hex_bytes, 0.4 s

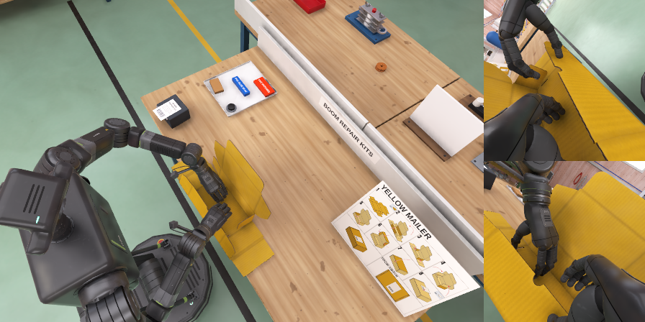R -81 1186 372, 17 94 30, 50 -34 80, 52, tips 16 13 124, 21 80 125, 4 81 125, -12 80 122, -27 83 109. L -108 1244 500, 14 99 9, -56 1 83, 79, tips 16 -1 124, 20 -96 125, 4 -93 125, -12 -94 122, -28 -95 107. Base. Camera 2060, 1 89 46, 100 -1 0

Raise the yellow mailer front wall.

7AC8269177D87C18CF8457F48057FE8008008008008008008008008008008008008047FF7FC8008008005507ED7FB81180A821802800800800800800800800800800800800800
